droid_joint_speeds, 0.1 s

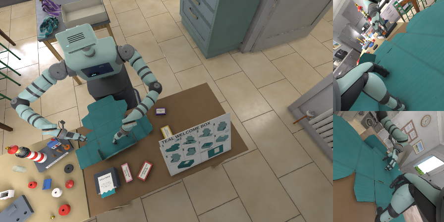R joints 54 77 -41 110 112 -47 -20, 543 -212 829, 19 15 -97, 41 88 22, 35, tips 13 5 97, 13 68 93, 5 37 62. L joints 79 40 -55 81 106 -70 -7, 596 26 794, 2 -1 -100, -25 97 -2, 75, tips 13 4 105, 17 -83 106, 4 -84 105. Torso joints 135. Base. Camera 1029 251 1878, -44 10 -89, 29 96 -4

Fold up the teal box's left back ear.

[-0.10, -0.09, -0.02, -0.07, -0.08, 0.08, -0.12, 0.73, 0.006, 0.041, -0.001, 0.000, 0.000, 0.000, 0.000, 0.000, 0.000, 0.00, 0.00, 0.00, 0.00, 0.00, 0.00, 0.00, 0.11, 0.000, 0.000, 0.000, 0.000, 0.000, 0.000, 0.000, 0.000, 0.000, 0.000, 0.000, 0.000, 0.00]
